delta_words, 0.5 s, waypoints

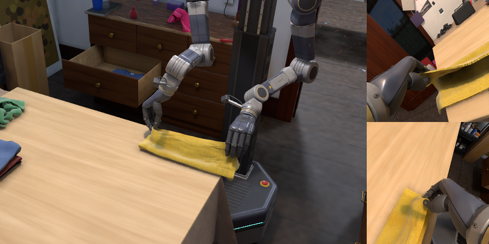R -57 873 1314, 14 92 -38, -84 31 44, 0, tips 17 45 123, 21 60 126, 3 54 125, -12 50 122, -28 53 109. L 206 871 1173, -20 87 -46, 36 50 79, 0, tips 12 -49 121, 22 -57 127, 3 -57 127, -12 -48 122, -27 -50 109. Base. Camera 943, 3 54 84, 100 -5 0

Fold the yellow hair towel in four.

R right 11 down 26 away 19 tipnear 1 ccw 1 tipright 1t500512495i499487495m501496498r500500500 L right 10 down 28 away 21 tipnear 9 tipleft 5t505491496i497513495m502508496r500500500l500500500 B500500500
